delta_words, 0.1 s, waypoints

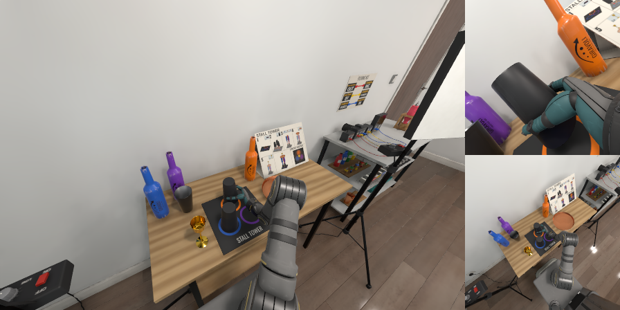R -14 622 565, -98 6 17, 16 -5 99, 69, tips 13 -1 106, 17 81 106, 3 82 106. Base. Camera 706, 0 56 83, 100 0 0

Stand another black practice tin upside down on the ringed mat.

R right 2 down 7 near 10 tipnear 3 cw 1 tipleft 3 close 15t503540497i499473500m500483499
